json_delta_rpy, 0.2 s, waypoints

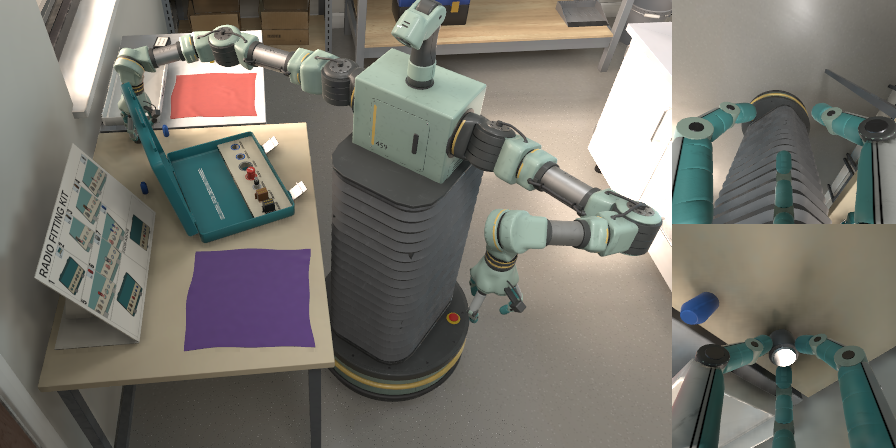R 296 -802 34, 12 -7 -99, 86 -48 14, 29, tips 0 -22 147, 18 11 148, -21 12 147. L 353 385 174, 0 0 -100, 100 -10 0, 64, tips 0 40 147, 34 -20 147, -34 -20 147. Base. Camera 1180 569 1259, -56 -39 -73, -59 81 2

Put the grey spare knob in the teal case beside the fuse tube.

{"right": {"position": {"x": -0.1, "y": -0.7, "z": 0.3}, "rotation": {"roll": -0.3, "pitch": -0.1, "yaw": 0.2}, "grip": 0.08, "thumb": {"thumb_x": 0.0, "thumb_y": 11.0, "thumb_z": -4.3}, "index": {"index_x": -13.4, "index_y": -8.2, "index_z": -6.6}, "middle": {"middle_x": 11.5, "middle_y": -6.3, "middle_z": -4.9}}, "left": {"position": {"x": 0.1, "y": 0.1, "z": -0.1}, "rotation": {"roll": -0.1, "pitch": -0.1, "yaw": 0.0}, "thumb": {"thumb_x": 0.0, "thumb_y": -0.1, "thumb_z": 0.0}, "index": {"index_x": 0.5, "index_y": 0.4, "index_z": 0.0}, "middle": {"middle_x": -0.5, "middle_y": 0.4, "middle_z": 0.0}}, "base": {"forward": -0.1, "left": -0.1, "turn_left": 0.0}}
